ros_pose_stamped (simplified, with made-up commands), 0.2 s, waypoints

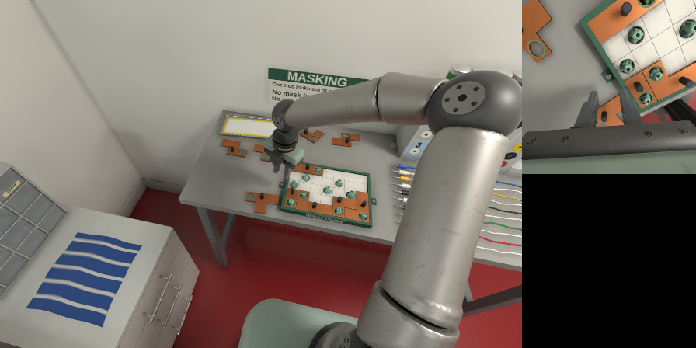R 501 209 81, 0 -1 -100, -47 -88 1, 30. Camera 6 166 704, 60 13 -79, 22 -98 0
pose: {position: {x: 0.5013, y: 0.2090, z: 0.0808}, orientation: {x: 0.971, y: -0.241, z: 0.000, w: 0.003}}
gripper: {position: 0.0299}

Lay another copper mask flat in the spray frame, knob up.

pose: {position: {x: 0.5556, y: 0.2888, z: 0.0727}, orientation: {x: 0.973, y: -0.232, z: -0.001, w: 0.002}}
